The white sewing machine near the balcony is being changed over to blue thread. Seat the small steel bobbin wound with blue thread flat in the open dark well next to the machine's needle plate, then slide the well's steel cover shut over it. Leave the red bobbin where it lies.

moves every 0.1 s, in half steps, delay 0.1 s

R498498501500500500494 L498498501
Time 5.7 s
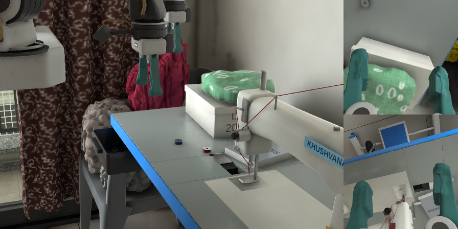C518 R491555455500600500465500594072e438447467 L503551540500600500465500594072e435460548

R499506517501502497500
R503520539502504495484
R506534568502506489500
R509546590505508484488
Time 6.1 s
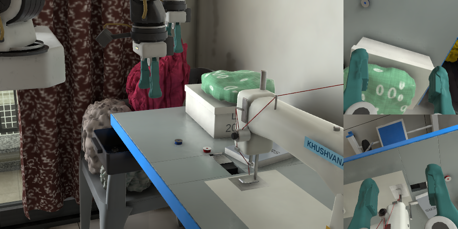C518 R492558459502600501467500594056e440447468 L503551540500600500465500594072e435460548

R512556604506512481500 L497498503
R513558607506512479490
R513560607506512479500
R515560607507512478500
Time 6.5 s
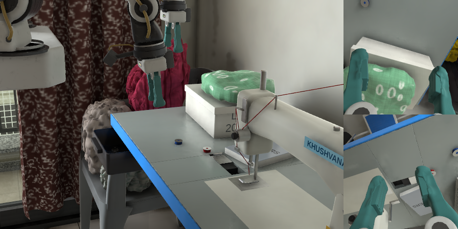C518 R495568477513599503473501596034e448449472 L503551541500600500465500594072e435460548

R516562604506512479500
R516564604505512477500
R520568601505514477500
R522570596505514477500
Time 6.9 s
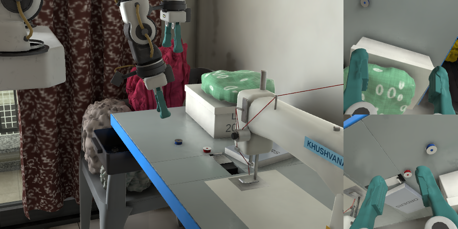C518 R498582498527596505482500598034e458458490 L503551541500600500465500594072e434460548

R522568577502510480500
R521562554501506485500
R516542528501504491500
hold
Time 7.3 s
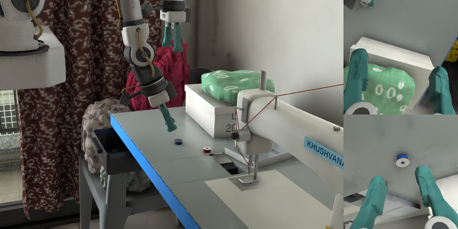C518 R503596514539592503489501599034e462472510 L503551541500600500465500594072e434460548

R501502502
hold
hold
hold
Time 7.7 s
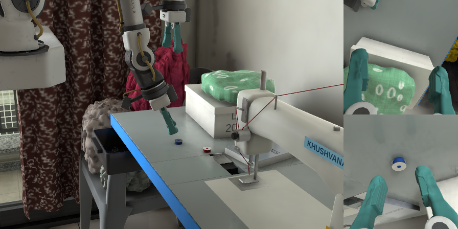C518 R504598515540591504490500599034e462475512 L503551541500600500465500594072e434460548

hold
hold
R497496499
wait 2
R502500499
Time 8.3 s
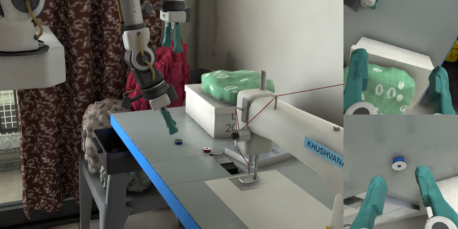C518 R504598515541591504490500599034e462475511 L503551541500600500465500594072e434460548

R513510500
R525520500
R523532500
R516534499
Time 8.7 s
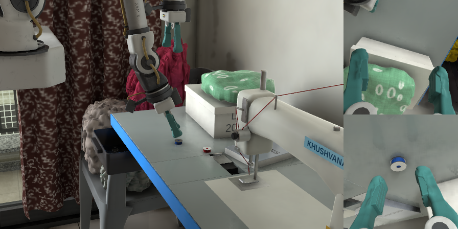C518 R507601515540591504490501599034e465477511 L503551541500600500465500594072e434460548

R506528500e525526494
R500518500
R497508499
hold
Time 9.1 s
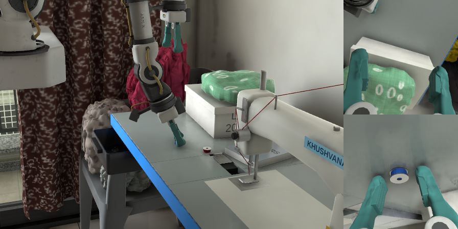C518 R509606515540591504490501599034e469483511 L503551541500600500465500594072e434460548

hold
R498498501500500500480
hold
hold
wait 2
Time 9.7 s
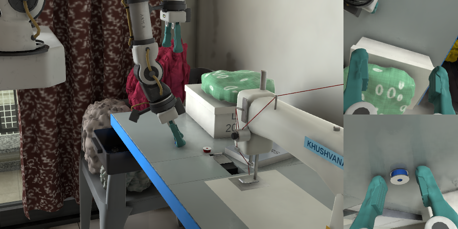C518 R509607515540591504490501599033e469483511 L503551541500600500465500594072e434460548

R498500501500500500491
hold
hold
hold
R504484492500502500500
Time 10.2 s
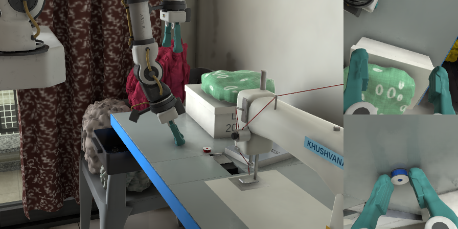C518 R509607515540591504490500599019e469483511 L503551541500600500465500594072e434460548

R512470479500506500500
R526464457500512500500 L497498499
R539468436500520500500
R553474421500524500500
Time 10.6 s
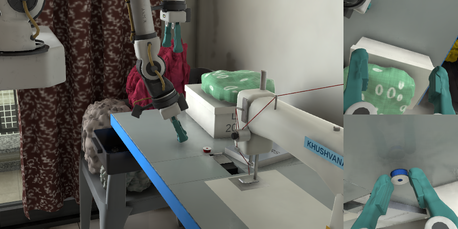C518 R511602511540591502494500600019e469479508 L503551541500600500465500594072e434460548

R559482412500526500500
R562490409499526498500
R561496412499526498500
R561502418500526500500
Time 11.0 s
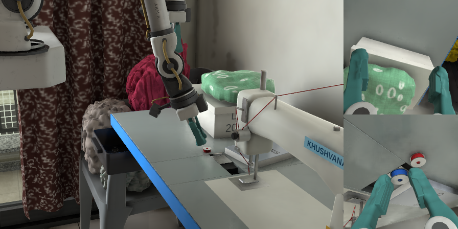C518 R523599494540591495511500599019e475478498 L503551541500600500465500594072e434460548

R560508427500524500500
R551512445499516498500
R536512464499510498500
R518508485
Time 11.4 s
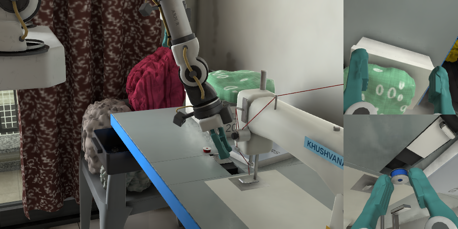C518 R535600479539592489527500596019e481483491 L503551540500600500465500594072e434460548

hold
R499498503
hold
hold
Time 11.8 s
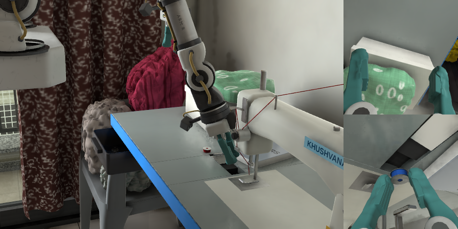C518 R538602477539591488529500596019e482485490 L503551540500600500465500594072e434460548

hold
hold
hold
R496498501
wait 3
R506506498
R514518497
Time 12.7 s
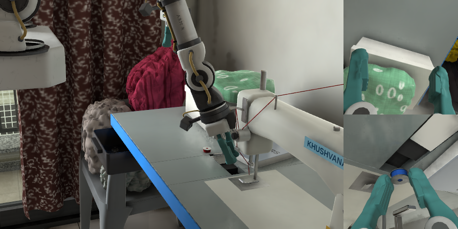C518 R538602477539591488529500596019e482485490 L503551541500600500465500594072e434460548

R511524496
R504522499
R498514501
R496508501500500500510
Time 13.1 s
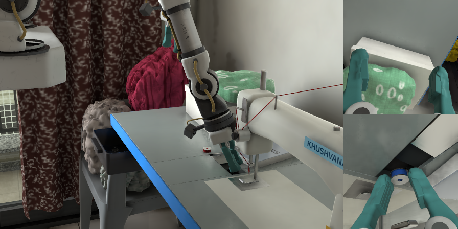C518 R540607477539591488529500596019e484489489 L503551540500600500465500594072e434460548

R498502501500500500508
hold
hold
hold
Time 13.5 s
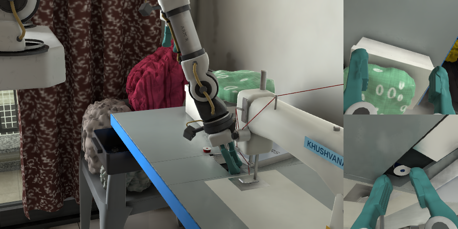C518 R540607476539591488529500596022e484490489 L503551540500600500465500594072e434460548

hold
hold
hold
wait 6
R496482506
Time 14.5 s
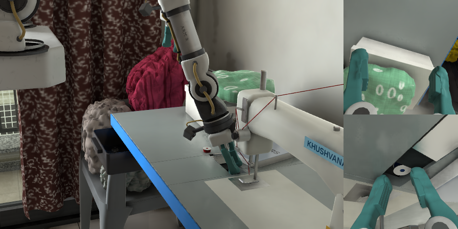C518 R540607477539591488529500596023e484490489 L503551540500600500465500594072e434460548

R490468514
R476464536
R464472557
R461486572
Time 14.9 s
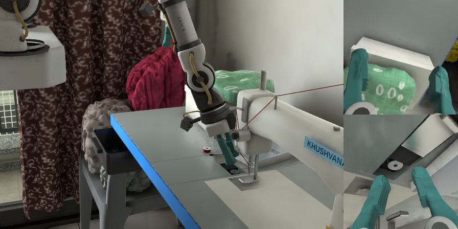C518 R537602481539591488529500596027e482486492 L503551540500600500465500594072e434460548

R466498573
R475514557
R483522536
R491522516
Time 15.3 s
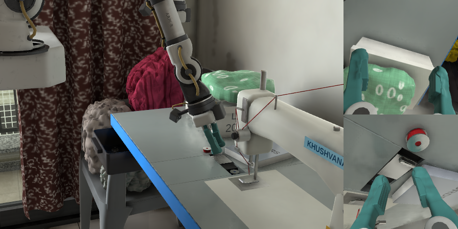C518 R532602493539591488529500596027e476485504 L503551541500600500465500594072e434460548

R496518506
hold
R497502499
hold
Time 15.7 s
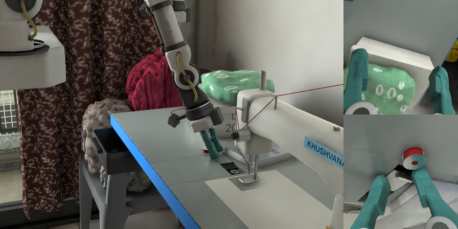C518 R531606495539591488529500596027e476489507 L503551541500600500465500594072e434460548

hold
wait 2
R504498488
R509498476
R514498461
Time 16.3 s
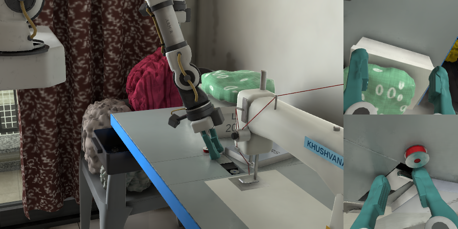C518 R531606495539591488529500596027e476489506 L503551541500600500465500594072e434460548

R517498452
R519498449
R516498454
R512498466
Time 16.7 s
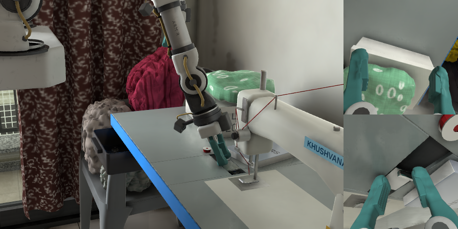C518 R535606485539591488529500596027e481488498 L503551541500600500465500594072e434460548

R507498477
R505498484
R502498489
R502498493
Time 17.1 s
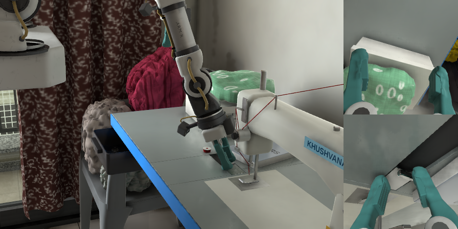C518 R537606480539592488528500596028e483488493 L503551541500600500465500594072e434460548

hold
hold
R498482501
R492462509499502498527
R480438522
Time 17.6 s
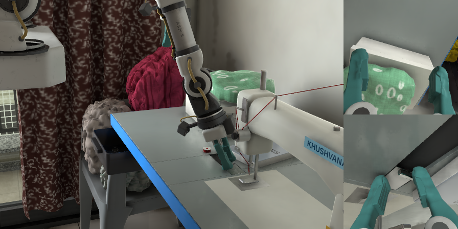C518 R537605480539591488528500596027e482487492 L503551541500600500465500594072e434460548

R471424527500500500540
R467430526500500500540
R470448523
R479472513
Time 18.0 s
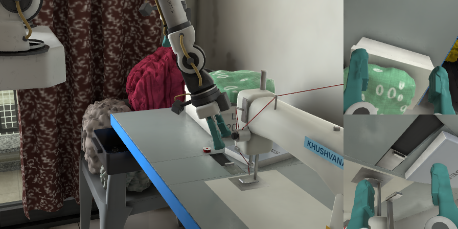C518 R533594484539591489529500596067e475476496 L503551540500600500465500594072e434460548

R491488505
hold
hold
hold
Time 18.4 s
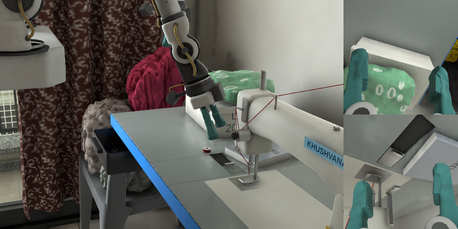C518 R530589486539591488529500596071e471473498 L503551541500600500465500594072e434460548

hold
hold
hold
hold
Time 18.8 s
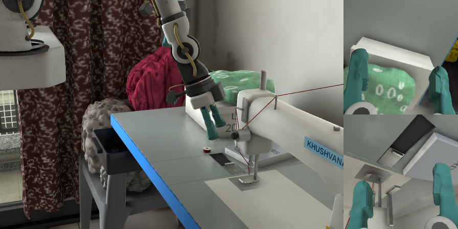C518 R530589486539591488529500596071e471473498 L503551541500600500465500594072e434460548

hold
hold
hold
hold
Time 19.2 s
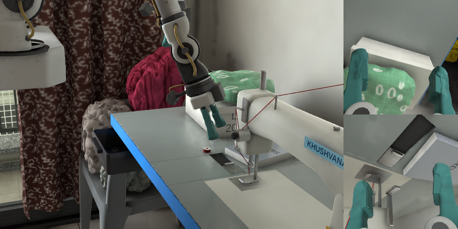C518 R530589486539591488529500596071e471473498 L503551541500600500465500594072e434460548

done
